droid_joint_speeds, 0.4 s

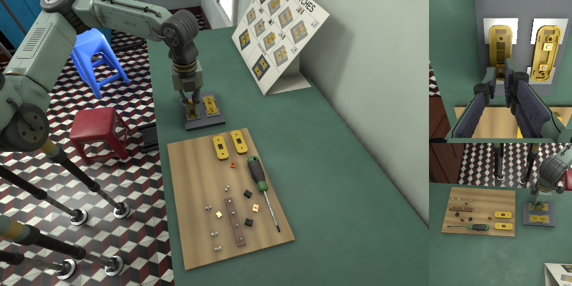R joints -82 104 82 117 -106 -90 47, 623 156 52, 1 -1 -100, 99 13 0, 11. Torso joints 546. Camera 650 -358 552, 5 58 -81, 99 -11 -2

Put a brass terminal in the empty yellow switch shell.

[0.00, -0.02, 0.03, 0.01, 0.03, 0.02, 0.00, 0.93, 0.000]
